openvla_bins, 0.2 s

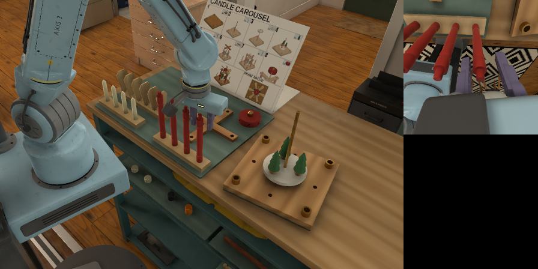R -15 -36 880, -1 75 66, 89 31 -34, 35. Base. Camera 710, 1 -76 -65

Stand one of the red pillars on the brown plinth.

130 134 132 128 128 128 123 128 128 128
